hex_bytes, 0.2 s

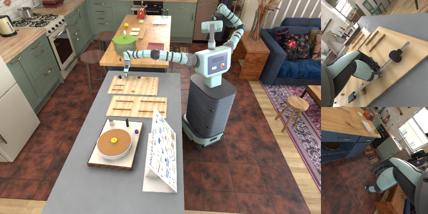R 584 765 2194, 1 100 0, -27 0 96, 37, tips 13 14 105, 20 64 106, 5 64 106. L -319 1060 1583, 0 100 0, 6 0 100, 4, tips 13 -29 105, 20 -46 106, 6 -46 106. Base. Camera 1089, 1 68 74, 100 -1 0

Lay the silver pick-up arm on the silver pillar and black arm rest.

80080080080080080088B8008008008008008008008008007F97FA7EE800800800FFF800800800800800800800800800800800800
